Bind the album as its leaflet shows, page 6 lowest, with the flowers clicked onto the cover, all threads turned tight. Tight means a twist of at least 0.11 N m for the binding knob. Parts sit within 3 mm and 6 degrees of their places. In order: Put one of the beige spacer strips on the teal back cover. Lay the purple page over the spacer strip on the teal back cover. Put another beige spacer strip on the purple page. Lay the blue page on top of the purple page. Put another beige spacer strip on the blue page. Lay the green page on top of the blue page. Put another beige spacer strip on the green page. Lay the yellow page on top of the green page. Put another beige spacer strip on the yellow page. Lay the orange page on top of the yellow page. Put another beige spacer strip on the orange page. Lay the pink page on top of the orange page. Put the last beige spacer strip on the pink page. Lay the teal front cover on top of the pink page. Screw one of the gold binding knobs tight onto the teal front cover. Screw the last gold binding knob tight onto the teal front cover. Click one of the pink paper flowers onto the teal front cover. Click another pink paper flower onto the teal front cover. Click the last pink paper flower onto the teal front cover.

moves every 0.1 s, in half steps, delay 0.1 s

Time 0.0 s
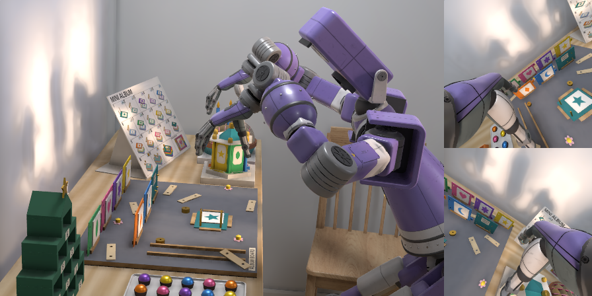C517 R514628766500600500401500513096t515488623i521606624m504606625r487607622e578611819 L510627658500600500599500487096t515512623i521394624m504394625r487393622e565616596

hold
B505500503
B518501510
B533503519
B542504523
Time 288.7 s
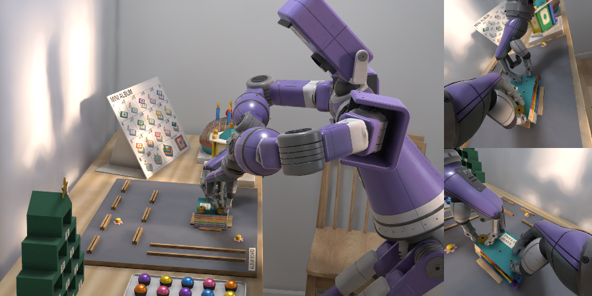C517 R510675708508594467403500474014t515533624i523561625m506561625r490541566e542618804 L512675684500600499551499414015t515469624i524439626m506439625r490460564e549607596

L498500499500572500500t501487496m500507497r500500497
L498500499500574500500t500485496i498510497
L499500502500576500500r500500497e467514528
L500500500500588500500
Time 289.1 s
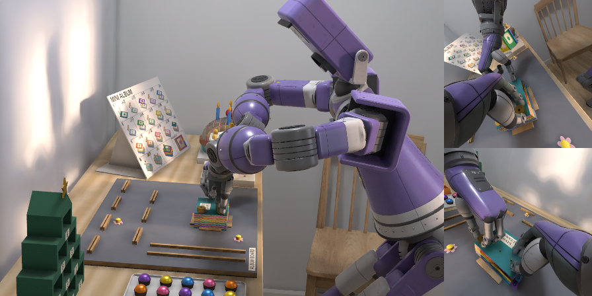C517 R510675708508594467403500474014t515533624i523561625m506562625r490541566e542618804 L512675684500600499500499400014t516469624i524439626m506439625r490460561e546606599

Rm501503502 L500502500501604498500i498509497r500499497e445518556
L500502500501612498500
L502500501502616501500e439508579
L502500501500616500500r500499499
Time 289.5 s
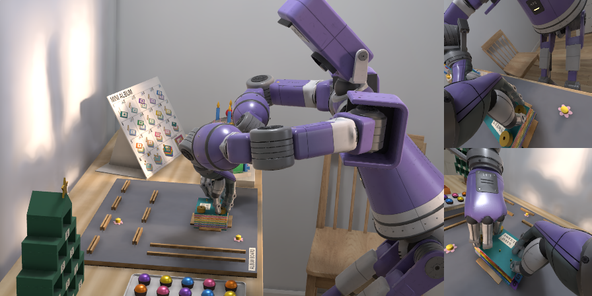C517 R510675708508594467403500474013t515533624i523561625m507561625r490541566e542618804 L512675684500600500430500428014t515469625i524440626m506439625r490459557e535609610

L500500500500618500500e449500590
Rm500504502 L500502500500618500500
L500502500499618502500r500499499e465488582
L500500500498614501500
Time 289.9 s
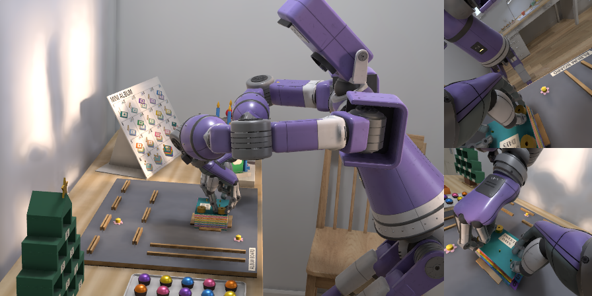C517 R510675708508594467403500474013t515533624i523561625m507561625r490541566e542618804 L512675684501600501400501507014t515469625i524440626m506440625r490458557e525610628

L500500500498618501500e482482559
Rm499504502 L500500500498590501500e488480542
L500500500499540502500
hold
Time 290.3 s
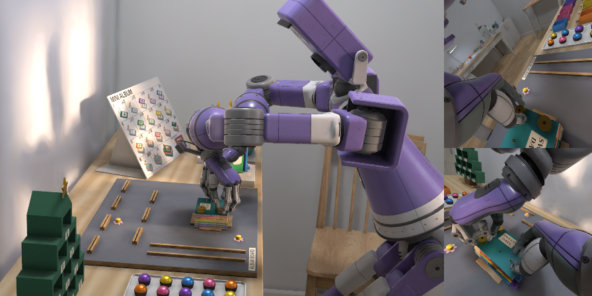C517 R510675708508594467403500474013t515533624i523561625m506561625r490541566e542618804 L512675684501600500429501570014t516469625i524440626m506440625r490457556e521607640

Rm500504502 L501500498500502500500t498485495m500506498
hold
hold
L500500500499498502500t500493498i499504499m500503499
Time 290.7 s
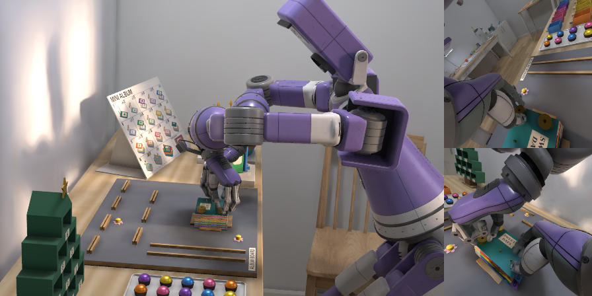C517 R510675708508594467403500474013t515533624i523561625m506561625r490541566e542618804 L512675684501600500430500571014t515469625i524440626m506440625r490457556e521606640

L500500500499494502500t501500500i500499500m500500499
L500500500500466500500t501501500m500499500
L500502500500424500500t500501500i500498500m500498500e507506473
Rm501504502 L500502500500396500500t500502500i500498500m500498500
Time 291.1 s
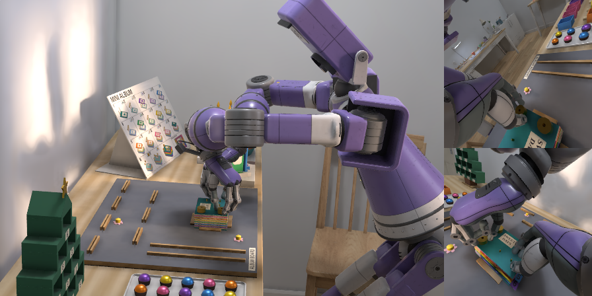C517 R510675708508594467403500474014t515533624i523561625m506562625r490541566e542618804 L512675684501600500418500557018t515472625i525438626m506438625r490457556e521607639

L498500499500384500500t501502500i500497500m500496500e522508435
L499502498500380500500t501503500
Rm500504502 L499500498500380500500t500501500i500497500r500501503e540500414
L500500500500380500500t500499500r500502506
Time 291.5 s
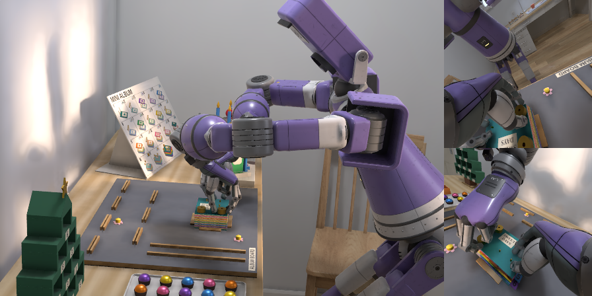C517 R510675708508594467403500474014t515533624i523561625m507561625r490541566e542618804 L512676684500600500403500476024t516474625i525435626m506435625r490457556e525609627

L498500499500380500500i499499499r500503507e558496410
L498500499500380500500r500501506
L498500499499380502500t499499499r500500504e564480426
L500500500501394502500
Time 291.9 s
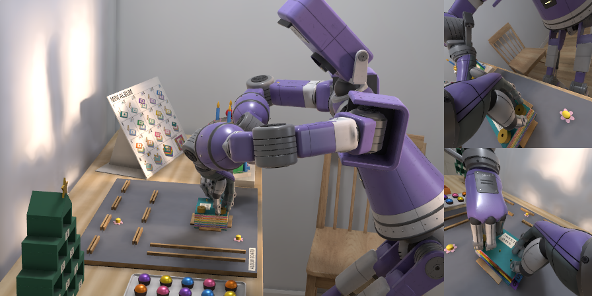C517 R510675708508594467403500474013t515533624i523561625m507561625r490541566e542618804 L512676684501600499458499409024t516473625i524434625m506434625r490460564e536608609

L500498500502416501500i500501500r500500502e539464463
L500498500502432501500
L499500502501434502500m501500500
Re500500500 L501500502500436500500e519502482
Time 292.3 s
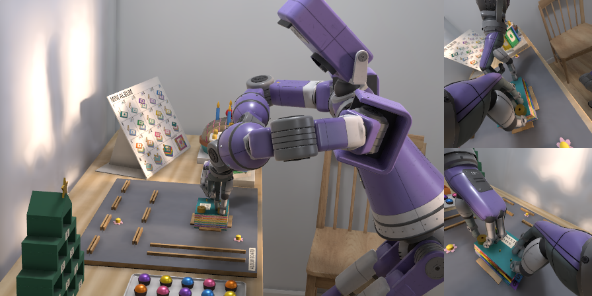C517 R510675708508594467403500474014t515533624i523561625m507562625r490541566e542618804 L511676684500600499518499402023t515472624i524434625m506434625r490460566e545601600

Re500500500 L502500501501436498500e518536480
L498500499500436500500e515552483
Rm499503502 L496500499501444502500e508546492
L496498499501466502500
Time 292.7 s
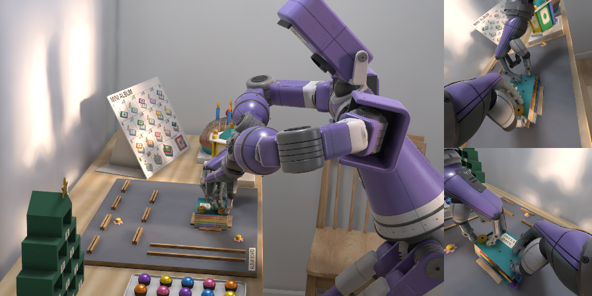C517 R510675708508594467403500474013t515533624i523561625m506561625r490541566e542618804 L512676684501600499560499420023t515473624i524435625m507434625r490460566e549606597

hold
Rm500503502
hold
Lt500497500i500503500m500504500
L501502502i500504500m500505500
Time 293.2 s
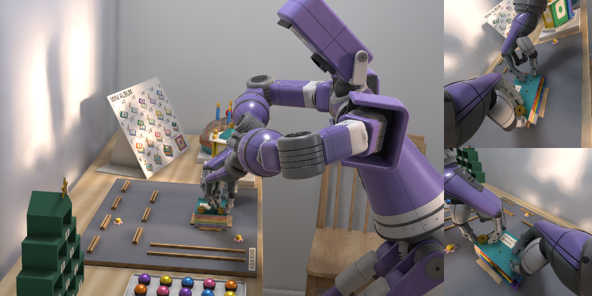C517 R510675708508594467403499474013t515533624i523561625m506561626r490541566e542618804 L512675684500600500568500426023t515472624i524435625m507434625r490460566e549609596

L501502502500502500500t500496500i500504500m500505500
Rm501504501 Lt500501500i500505500
L500500500501504498500i500503500m499500500
L500500500501508498500t501495499i500501499m499503499r500500499
